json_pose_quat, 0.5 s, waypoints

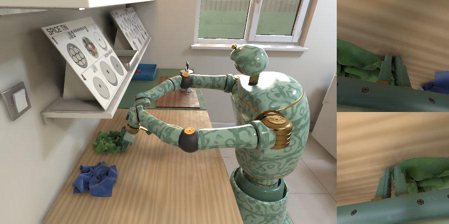R 746 -66 19, 38 0 -93, 0 100 0, 8. L 745 76 17, 37 -1 -93, -1 100 -1, 7. Base. Camera 513 913 676, 2 -88 -47, -100 -3 2
{"right": {"position": [0.746, -0.066, 0.019], "rotation": [0.191, -0.002, 0.982, -0.001], "gripper": 0.008}, "left": {"position": [0.745, 0.076, 0.017], "rotation": [0.188, -0.007, 0.982, -0.004], "gripper": 0.007}, "base": [0.000, 0.000, 0.000]}

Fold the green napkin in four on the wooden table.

{"right": {"position": [0.745, -0.062, 0.019], "gripper": 0.003}, "left": {"position": [0.745, 0.075, 0.017], "rotation": [0.192, -0.007, 0.981, -0.004], "gripper": 0.003}}
